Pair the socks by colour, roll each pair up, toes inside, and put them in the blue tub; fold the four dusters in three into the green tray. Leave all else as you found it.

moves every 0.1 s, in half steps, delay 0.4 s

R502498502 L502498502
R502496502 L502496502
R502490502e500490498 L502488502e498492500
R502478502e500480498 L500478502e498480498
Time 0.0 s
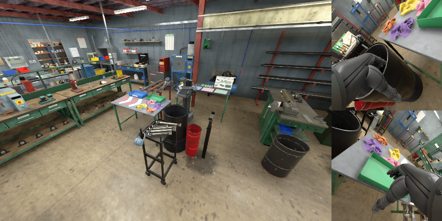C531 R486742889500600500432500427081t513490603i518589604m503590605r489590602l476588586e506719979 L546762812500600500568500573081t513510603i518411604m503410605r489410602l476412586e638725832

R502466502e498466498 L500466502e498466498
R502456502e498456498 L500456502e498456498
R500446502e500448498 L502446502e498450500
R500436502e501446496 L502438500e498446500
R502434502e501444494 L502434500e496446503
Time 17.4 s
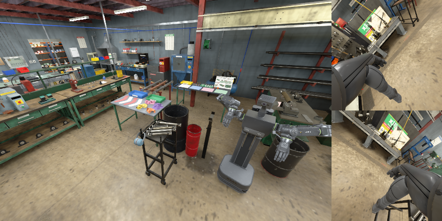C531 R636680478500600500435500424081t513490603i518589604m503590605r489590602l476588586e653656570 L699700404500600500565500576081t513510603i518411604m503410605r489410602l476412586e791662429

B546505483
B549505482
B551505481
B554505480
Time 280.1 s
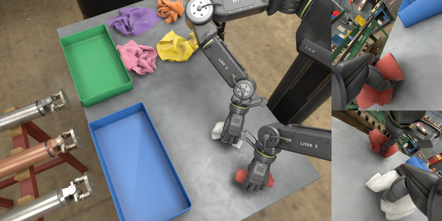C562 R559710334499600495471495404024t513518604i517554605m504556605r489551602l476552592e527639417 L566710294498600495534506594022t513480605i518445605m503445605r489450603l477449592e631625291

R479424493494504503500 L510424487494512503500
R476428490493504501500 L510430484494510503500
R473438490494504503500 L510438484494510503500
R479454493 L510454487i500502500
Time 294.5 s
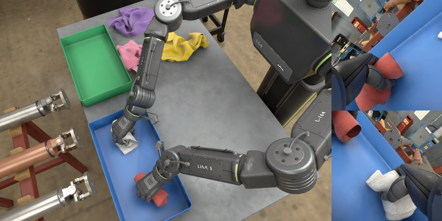C562 R460710332496600496424495436024t513519605i517554605m504556605r489550602l476552592e502639416 L481709288496600497584505554015t514477604i518448606m503449606r489454603l477453592e568631286

hold
Ri500501501 Lt499498500
Rt499494501i500509502m500508501r500509502l499508501 Lt499506502i500492502m500491502r500490502l498491502
Rt499481501i500521502m500518503r500522503l498523500 Lt499522502i500475502m500475502r500475503l497474500
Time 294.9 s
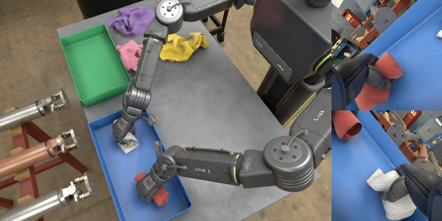C562 R461710333503600502424504436024t513519605i517554605m504556605r489550602l476552592e502638414 L482710288503600502584497554015t513477604i518448606m503449606r489455603l477453592e567631287

Rt500473499i500531499m500530501r500533501l500529496 Lt500529499i500466498m500470500r499464501l500463494
Rt500478497i500524497r501524499l501522495 Lt500527496i499473496m500472498r501472499
Ri500514497m500515498r501515498l502512496 Lt500515496r501484498
Rt500495499m500506498r500509498l501507497 Lt500507498m500492498r501489497l501494497
Rl501505497 Lm500497499
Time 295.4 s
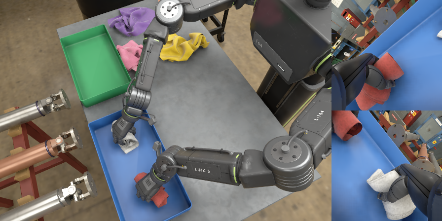C562 R461710333503600502424504436040t513511606i517564607m504564607r489560604l475561593e502639414 L482710288503600502584496555034t513485607i518438608m503439608r489444605l475442594e567631287

L501498501
Rl500502499
hold
hold
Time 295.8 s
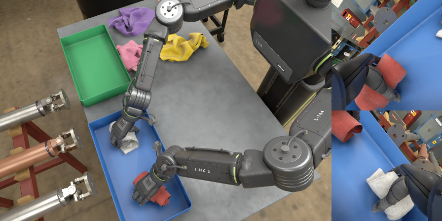C562 R461710333503600502424504436081t513490603i517588605m504589606r490587603l476584588e502639414 L482710288503600502584496555081t513510603i517411604m503412606r489414604l476414587e567631287

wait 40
R501500501
L501498501
hold
R501498501
L501498501
hold
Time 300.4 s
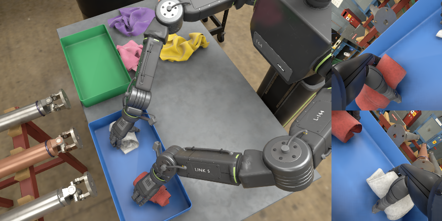C562 R461710333503600502424504436081t513489603i517589604m504589605r489590603l476588586e502639414 L481710288503600502584496555081t513511603i517411604m503410605r489410602l476413586e567631287

R501498501
L501498501
hold
R501498501 L500498500
hold
R501498501
R501498501
L501498501
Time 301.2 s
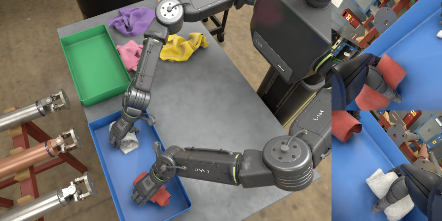C562 R460710333503600502424504436081t513489603i517589604m504589605r489590603l476588586e502639414 L481710288503600502584496555081t513511603i517411604m503410605r489410602l476413586e567631287

R501498501
hold
R501498501 L501498501
hold
R501498501
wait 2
R494498494 L493498496
R487498487 L483498489
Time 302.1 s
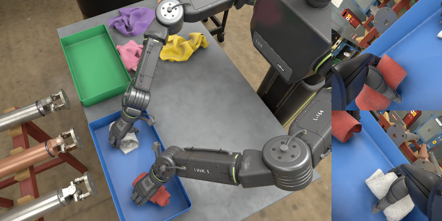C562 R460710333503600502424504436081t513489603i517589604m504589605r489590603l476588586e503639413 L481710288503600502584496555081t513511603i517411604m503410605r489410602l476413586e567631287

R479496482 L476496485
R479492482500500503500 L476492485499500501500
R480480483499500504500 L477482486497500503500
R483468486496500507500 L482468487496500507500
R489458492496500507500 L486458492496500507500
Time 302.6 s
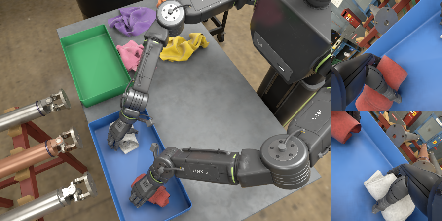C562 R458710331503600502424504436081t513489603i517589604m504589605r489590603l476588586e503640412 L479710287503600502584496555081t513511603i517411604m503410605r489410602l476413586e566632288

R494452494494500506500 L493452496496500507500
R499448499494500506500e493470510 L499450499496500507500e503468494
R501448501494500506500e492464514 L500448500496500507500e504466493
R503448503494500506500e492468514 L503448503496500507500
